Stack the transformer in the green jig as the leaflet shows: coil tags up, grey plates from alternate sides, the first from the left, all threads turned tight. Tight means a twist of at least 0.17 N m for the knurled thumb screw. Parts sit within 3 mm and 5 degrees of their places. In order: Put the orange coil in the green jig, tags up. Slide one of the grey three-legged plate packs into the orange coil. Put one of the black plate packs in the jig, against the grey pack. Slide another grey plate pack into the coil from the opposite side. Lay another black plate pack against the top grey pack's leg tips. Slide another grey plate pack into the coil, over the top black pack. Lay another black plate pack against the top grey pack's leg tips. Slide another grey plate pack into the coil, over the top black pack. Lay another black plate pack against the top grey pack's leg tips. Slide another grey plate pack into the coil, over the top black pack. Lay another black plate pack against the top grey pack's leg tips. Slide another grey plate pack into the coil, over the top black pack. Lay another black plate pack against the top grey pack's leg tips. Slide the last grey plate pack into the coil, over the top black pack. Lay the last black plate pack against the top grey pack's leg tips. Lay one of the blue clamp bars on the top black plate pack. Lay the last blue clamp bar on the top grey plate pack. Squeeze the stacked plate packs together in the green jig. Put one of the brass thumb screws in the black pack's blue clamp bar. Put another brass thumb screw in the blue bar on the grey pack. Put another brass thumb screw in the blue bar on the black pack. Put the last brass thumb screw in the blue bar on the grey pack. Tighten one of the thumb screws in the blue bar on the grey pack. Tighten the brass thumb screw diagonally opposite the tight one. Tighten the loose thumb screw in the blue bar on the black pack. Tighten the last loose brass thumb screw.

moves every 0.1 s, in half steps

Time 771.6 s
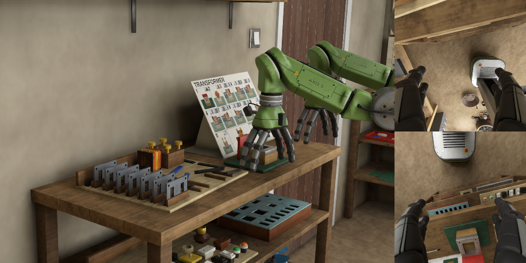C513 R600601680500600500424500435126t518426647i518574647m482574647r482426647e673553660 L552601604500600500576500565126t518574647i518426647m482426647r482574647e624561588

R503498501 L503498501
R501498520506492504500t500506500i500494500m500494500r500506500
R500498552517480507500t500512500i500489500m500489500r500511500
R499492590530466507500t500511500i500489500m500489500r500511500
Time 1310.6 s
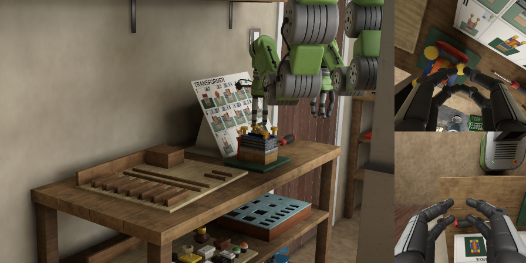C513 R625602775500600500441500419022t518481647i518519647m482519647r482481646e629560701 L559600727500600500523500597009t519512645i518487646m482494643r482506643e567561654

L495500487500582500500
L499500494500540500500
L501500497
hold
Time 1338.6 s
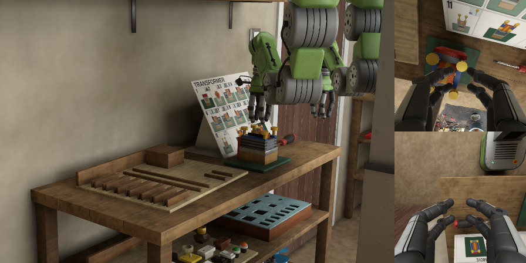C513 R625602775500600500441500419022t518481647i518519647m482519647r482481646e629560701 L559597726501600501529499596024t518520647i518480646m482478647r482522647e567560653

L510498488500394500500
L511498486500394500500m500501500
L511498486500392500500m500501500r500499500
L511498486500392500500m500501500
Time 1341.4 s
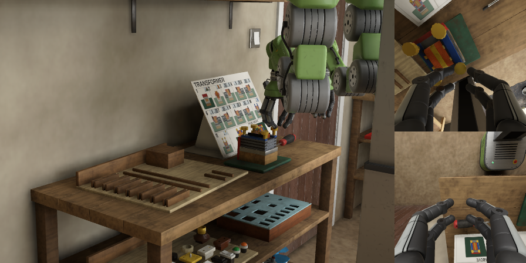C513 R625602775500600500441500419022t518481647i518519647m482519647r482481646e629560701 L573600713501600499592500540024t518520647i518480646m482480646r482520647e572548637

hold
hold
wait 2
Lt500494500i500505500m500505500r500495500
hold
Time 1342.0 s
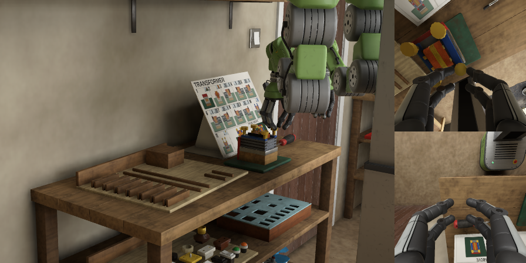C513 R625602775500600500441500419022t518481647i518519647m482519647r482481646e629560701 L573600713501600499592499540019t518517647i518482647m482482647r482517647e572548637

Lt500494500i500505500m500505500r500495500
L501500497t500498499i500501500m500502500r500498500
Lt500495498i500507498m500505498r500495498
Lt500494497i500509496m500507497r500493497
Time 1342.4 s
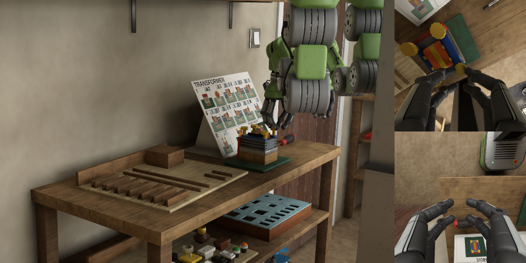C513 R625602775500600500441500419022t518481647i518519647m482519647r482481646e629560701 L573600713501600500592499540013t518514646i518485647m482488645r482512646e572548637

L498500496502522499500t500493497m500507497r500493497
L493502495500566500500t500495498i500508497m500505498r500494498
L487500496500598500500t500495499i500510497m500504499r500495499
L486500498500608500500t500494498i500511496m500504498r500496498
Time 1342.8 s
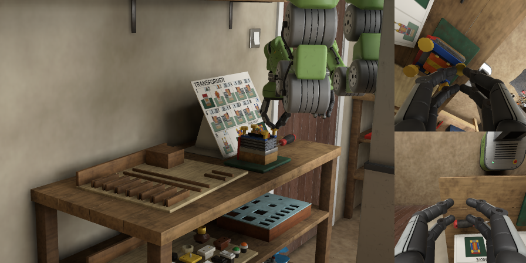C513 R625602775500600500441500419022t518481647i518519647m482519647r482481646e629560701 L571600713501600500599499487009t518511646i518486646m482493644r482506644e572550637

L485500501500610500500t500493497i500512495m500505498r500495498
L487502505500612500500t500492496i500514494m500506497r500494497
L488502508500612500500t500491496i500515494m500507497r500493497
L491500509500610500500
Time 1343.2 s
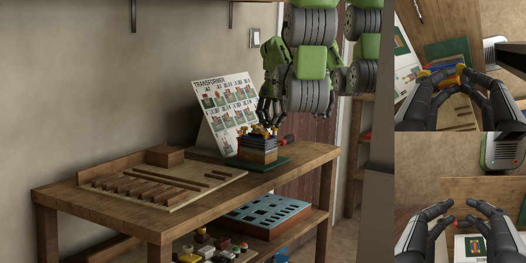C513 R625602775500600500441500419022t518481647i518519647m482519647r482481646e629560701 L568600714500600499556499417009t518511645i518486646m482493643r482506643e571554639

L495500512500610500500
L497500513500610500500
L502500513500610500500
L504500512500610500500
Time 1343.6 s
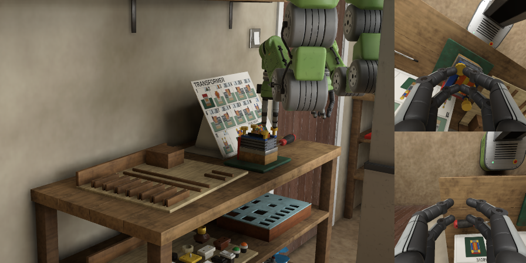C513 R625602775500600500441500419022t518481647i518519647m482519647r482481646e629560701 L567600718500600499476499403009t518511646i518486646m482494643r482506643e570556643

L507500510500612500500
L509500509501612502500
L513500507501610502500
L513500504500610500500e506504508
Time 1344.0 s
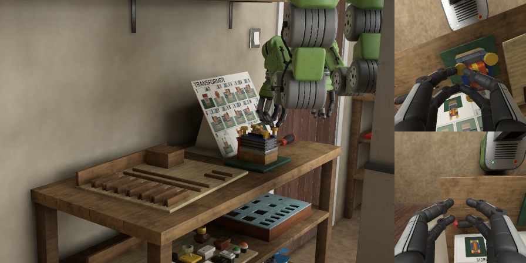C513 R625602775500600500441500419022t518481647i518519647m482519647r482481646e629560701 L569600720499600500416499445009t518511646i518486646m482494643r482506643e571559646

L514500502500610500500e506498504
L515500499500610500500e507502501
L515500494500610500500e506504499
L516500492500610500500e506504495
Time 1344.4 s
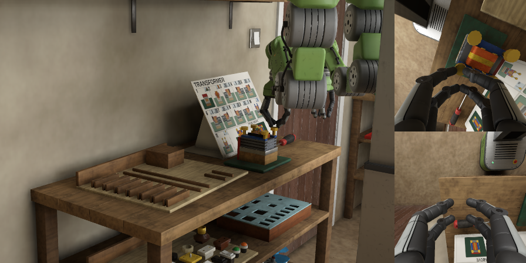C513 R625602775500600500441500419022t518481647i518519647m482519647r482481646e629560701 L573600721499600500407499536009t518511646i518486646m482494643r482506643e573559647

L514500488500610500500e504502491
L511500487502610499500e503504489
L510500484502610499500e503504489
Re501502502 L507500483500610500500e502500486
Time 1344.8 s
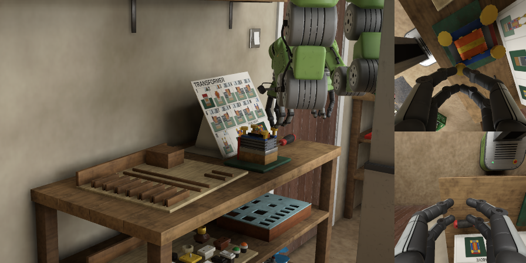C513 R625602775500600500441500419022t518481647i518519647m482519647r482481646e629560701 L575600718500600501465499594009t518511646i518486646m482494643r482506643e574560644

Re501504502 L503500483500610500500e500498487
L500500482500612500500
L497500481500610500500
L494500483500610500500
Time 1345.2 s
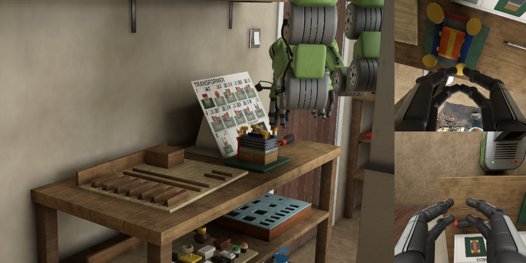C513 R625602775500600500441500419022t518481647i518519647m482519647r482481646e629560701 L575600715500600501547499588009t518511646i518486646m482494643r482506643e573562641

L494500488499590498500
L496500493499546498500
hold
hold
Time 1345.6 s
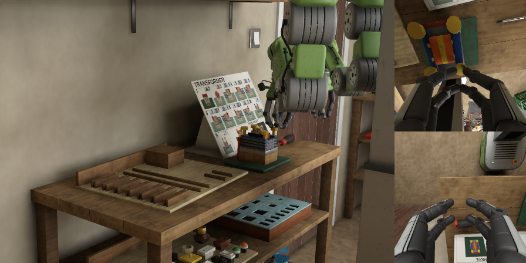C513 R625602775500600500441500419022t518481647i518519647m482519647r482481646e629560701 L574600714501600500572499570009t518511646i518486646m482494643r482506643e573563641

L501494497m500507497
L501488497500490500500t500494498i500511496m500503499r500497499
L501486497501452502500t500502500i500502499m500495502r500506502
L501490497504412503500t500508501i500495500m500488503r500513503
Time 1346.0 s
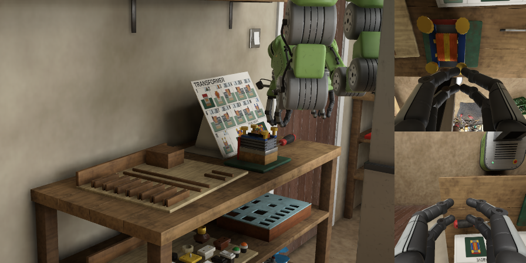C513 R625602775500600500441500419022t518481647i518519647m482519647r482481646e629560701 L574599714500600500552500585003t518510645i518491644m482491644r482508644e573561641

L500498496503396501500t500511502i500488503m500488503r500513503
L500498496500392500500
L498498496500392500500
L499500498502392499500
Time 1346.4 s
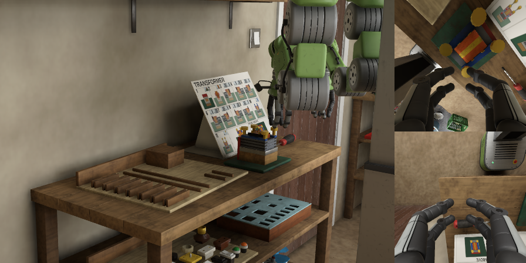C513 R625602775500600500441500419022t518481647i518519647m482519647r482481646e629560701 L574599714499600501473499596023t518519647i518481647m482481646r482519647e573557639

L501500497502392499500
L500498496500392500500
L500498496500392500500
L500498496503394501500
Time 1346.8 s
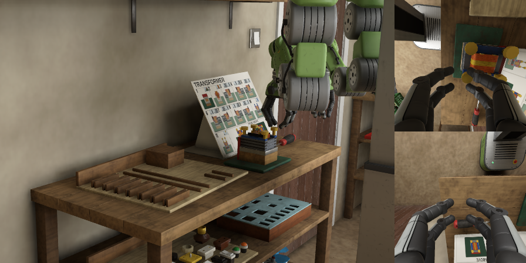C513 R625602775500600500441500419022t518481647i518519647m482519647r482481646e629560701 L574599713499600501411498545023t518519647i518481647m482481647r482520647e573552637

L498498496503394501500
L498498496500392500500e499490503
L498500496500392500500
L499500498502392499500e499498503
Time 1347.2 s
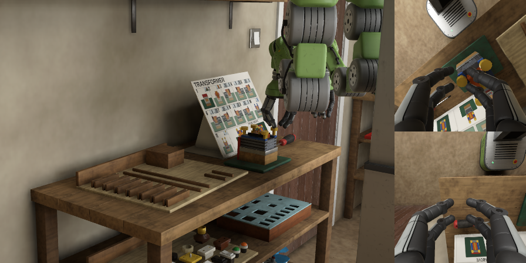C513 R625602775500600500441500419022t518481647i518519647m482519647r482481646e629561701 L573599713498600500406498465023t518519647i518481647m482481647r482520647e573549637

L501498497502392499500e499502503
L500498496502392499500e499500503
L498498496502392499500e499498503
L498500496500392500500e499500503
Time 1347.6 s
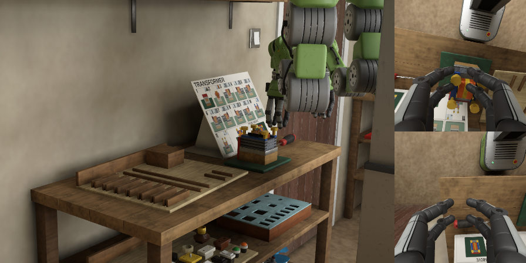C513 R625602775500600500441500419022t518481647i518519647m482519647r482481646e629561701 L573599713498600500463499407023t518519647i518481647m482481647r482520647e573549637

L500498496500392500500e499500503
L500498496502392499500e498500501
L498498496502392499500
L498500496502390499500e498496501
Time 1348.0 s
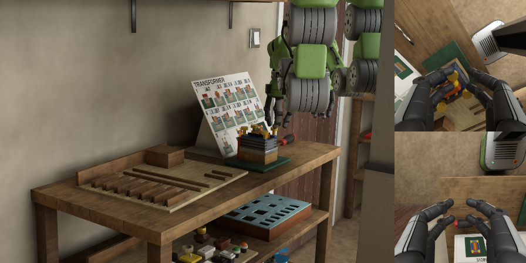C513 R625602775500600500441500419022t518481647i518519647m482519647r482481646e629561701 L573599713499600499534499406023t518519647i518481647m482481647r482520647e573548637

L498498496503392501500e499506503
L500498496501392502500e501506502
Re501498502 L500498496500394500500e498504501
L500500496502392499500e498502501
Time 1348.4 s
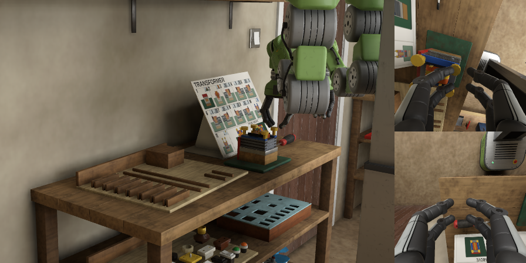C513 R625602775500600500441500419022t518481647i518519647m482519647r482481646e629561701 L573599713500600499596500471023t518519647i518481647m482481647r482520647e573549637

L499498498502390499500e499498498
L501498497503400501500
L500506496501438502500
L500514496500480500500
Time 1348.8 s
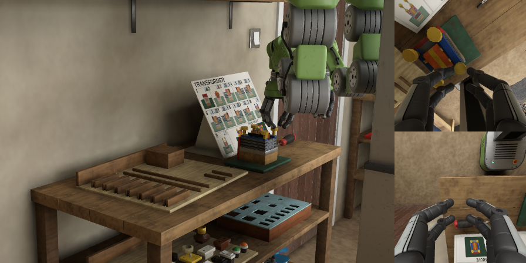C513 R625602775500600500441500419022t518481647i518519647m482519647r482481646e629561701 L572600713500600500596500529023t518519647i518481647m482481647r482520647e573548636

L501510497
hold
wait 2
Lt500495500i500506500m500505500r500495500
hold
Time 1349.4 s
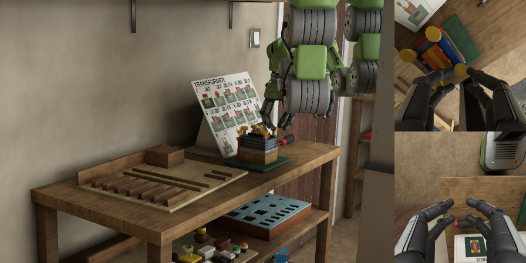C513 R625602775500600500441500419022t518481647i518519647m482519647r482481646e629561701 L573601713500600500596500529021t518518647i518481647m482482647r482519647e573549636

Lt500495500i500501500m500505500r500495500
Lt500498499i500505498m500502499r500498499
Lt500495498i500511496m500507497r500492497
Lr500493497
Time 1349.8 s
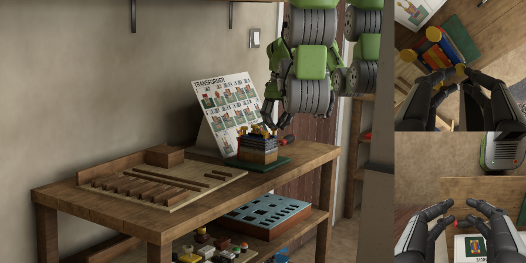C513 R625602775500600500441500419022t518481647i518519647m482519647r482481646e629561701 L572600713500600500596500529012t518513646i518486646m482489645r482511645e573549636

L496500497500524500500t500495498i500510497m500506498r500494498
L491502496500568500500t500496498i500510496m500505498r500495498
L487502497500598500500t500495498i500511496m500505498r500495498
L487502500499608498500t500494498i500512495m500505498r500495498
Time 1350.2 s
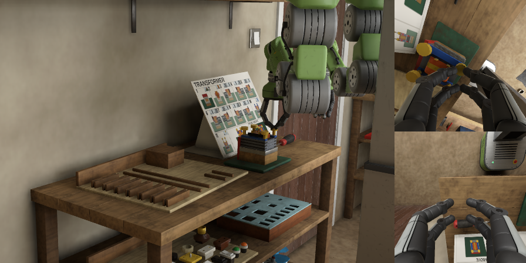C513 R625602775500600500441500419022t518481647i518519647m482519647r482481646e629561701 L570600713500600500597500476010t518512645i518486646m482493643r482507643e572551636

L488502504499610498500t500493498i500514495m500506498r500495498
L489502505500610500500t500492497i500515494m500507497r500494497
L490502507500610500500i500516494m500507497r500493497
L494502510500610500500
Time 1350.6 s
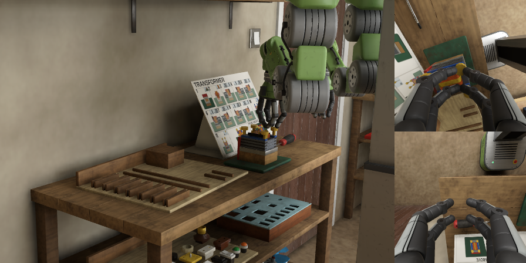C513 R625602775500600500441500419022t518481647i518519647m482519647r482481646e629561701 L567600715500600500547500412009t518512646i518486646m482494643r482506643e571554639

L497502511500610500500
L499502512500610500500
L502502513500610500500
L505502511500610500500
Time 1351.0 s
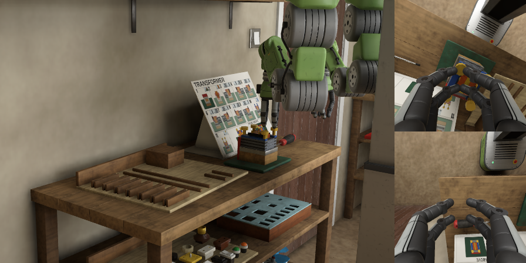C513 R625602775500600500441500419022t518481647i518519647m482519647r482481646e629561701 L567600718501600500467500405009t518512646i518487646m482494643r482506643e570556643

L507502510501610502500
L511502508501610502500
L512502505500610500500
L513502504500608500500e505502511
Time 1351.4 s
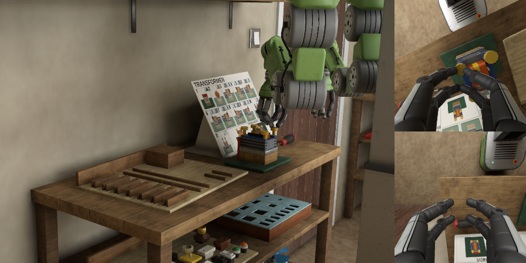C513 R625602775500600500441500419022t518481647i518519647m482519647r482481646e629561701 L570600721501600500408500460009t518512646i518487646m482494643r482506643e571559646

L514502502500608500500e506500504
L514502497500610500500e507502501
L515502494501610502500e508504498
L514502493501608502500e506504495
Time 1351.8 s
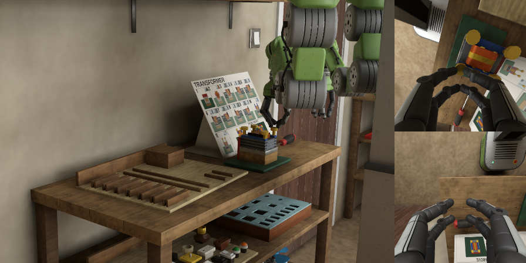C513 R625602775500600500441500419022t518481647i518519647m482519647r482481646e629561701 L573600721500600500409500541009t519512646i518487646m482494643r482506643e573559647

L512502489500608500500e505504493
L510500488500610500500e504504491
L508500485502608499500e503504489
Re500502500 L505502484502608499500e502502486
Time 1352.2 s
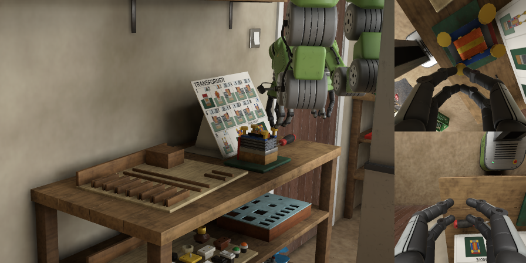C513 R625602775500600500441500419022t518481647i518519647m482519647r482481646e629560701 L575600718500600500468500595009t518512646i518487646m482494643r482506643e574559645

Re501504502 L503502483500610500500e502500486
Re501504502 L500502482500610500500e500502487
L496502484500608500500e499510489
L494500485500608500500e497516490
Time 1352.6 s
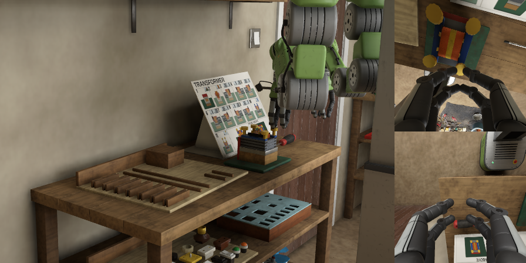C513 R625602775500600500441500419022t518481647i518519647m482519647r482481646e629561701 L575600715499600500548501588009t518512646i518487646m482494643r482506643e574560641

L494500488502584499500
L497500495501542497500
hold
hold
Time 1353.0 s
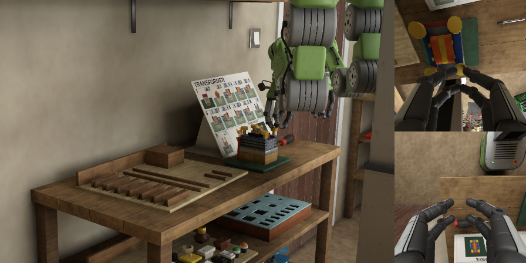C513 R625602775500600500441500419022t518481647i518519647m482519647r482481646e629561701 L574600714500600500571500571009t518512646i518487646m482494643r482506643e573562640

L501494497500500500500
L501488497500492500500t500495498i500511495m500502499r500498499
L501486497500454500500t500502500i500501499m500493502r500506502
L500488496501412502500t500507500i500494500m500487503r500512503
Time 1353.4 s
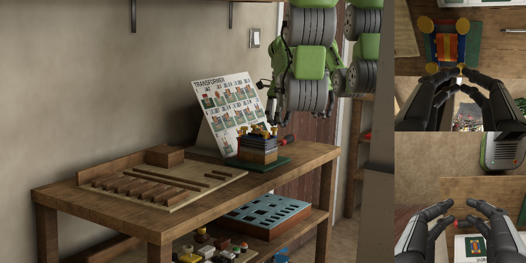C513 R625602776500600500441500419022t518481647i518519647m482519647r482481646e629561701 L574599714500600500552500586005t518511645i518491644m482491644r482509644e573560640

L499498494501394502500t500510502m500488503r500512503
L500500496500392500500
L498500496500392500500i500496501
L499500498500390500500
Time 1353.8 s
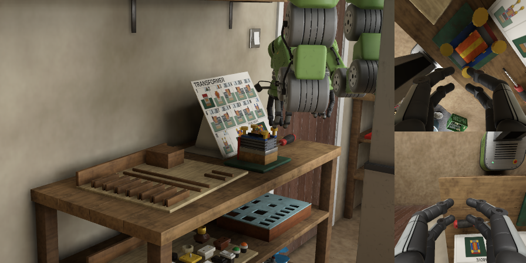C513 R625602775500600500441500419022t518481647i518519647m482519647r482481646e629561701 L574599713500600499482500598022t518519647i518482646m482481646r482519647e573555639

L499498498500390500500i500499500
L500498496501392502500
L500498496501392502500
L500498496500392500500e499486498
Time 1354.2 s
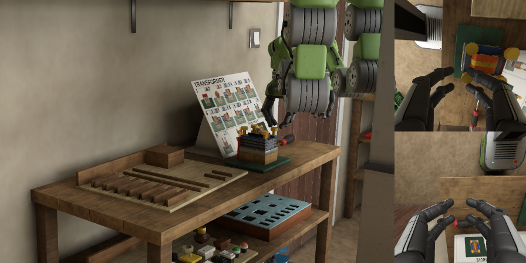C513 R625602775500600500441500419022t518481647i518519647m482519647r482481646e629561701 L574599713500600500415500552023t518519647i518481647m482481647r482519647e573550638

L498498496500392500500e498496501
L498500496500390500500
L498500496500390500500e500496500
Re500494500 L500498496500392500500e501506502
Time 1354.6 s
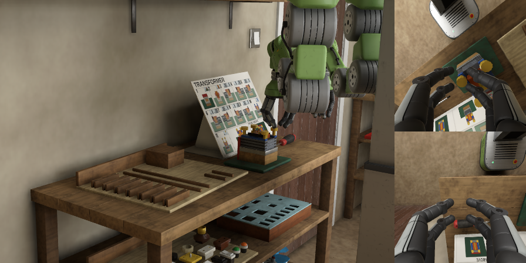C513 R625602775500600500441500419022t518481647i518519647m482519647r482481646e629561701 L573599713500600499408500462023t518519647i518481647m482481647r482519647e573549637

L500498496500392500500e501506502
L500498496501392502500e500502500
L500500496501392502500e500502500
L501498497500390500500e498500501
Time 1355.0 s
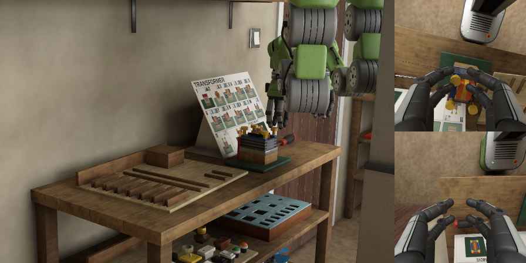C513 R625602775500600500441500419022t518481647i518519647m482519647r482481646e629561701 L573599713500600499466499406023t518519647i518481647m482481647r482519647e573549637

L499498498500390500500e498500501
L498498496500390500500e500500500
L500500496500392500500e499502498
L500500496501392502500e500502500
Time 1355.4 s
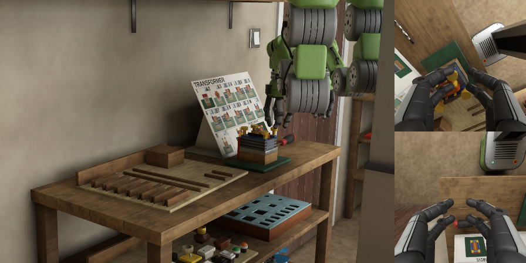C513 R625602775500600500441500419022t518481647i518519647m482519647r482481646e629561701 L573599713500600499547499412023t518519647i518481647m482481647r482519647e573549637

L500498496501390502500e500500500
L501498497503392501500e500500500
L499498498502392499500e500500500
L498498496500390500500e500500500
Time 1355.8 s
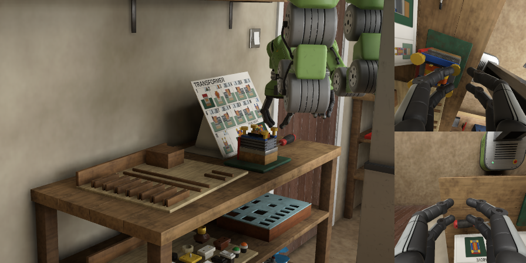C513 R625602775500600500441500419022t518481647i518519647m482519647r482481646e629561701 L573599713500600500597500476023t518519647i518481647m482481647r482519647e573550637

L500498496500390500500e500498500
L501500497501400502500
L501508497501438502500
L502514495500478500500
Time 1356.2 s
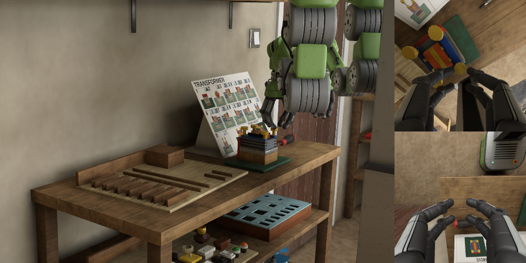C513 R625602775500600500441500419022t518481647i518519647m482519647r482481646e629560701 L573600713500600500594500534023t518519647i518481647m482481647r482519647e573548636

L500508496
hold
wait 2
Lt500495500i500505500m500505500r500495500
hold
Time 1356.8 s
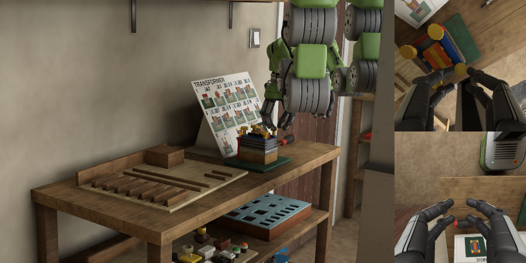C513 R625602775500600500441500419022t518481647i518519647m482519647r482481646e629560701 L573601713500600500594500535021t518518647i518481647m482482647r482518647e573549636

Lt500495500i500505500m500505500r500495500
L501500497t500498499i500503499m500502499r500498499
Lt500494497i500509496m500507497r500493497
hold
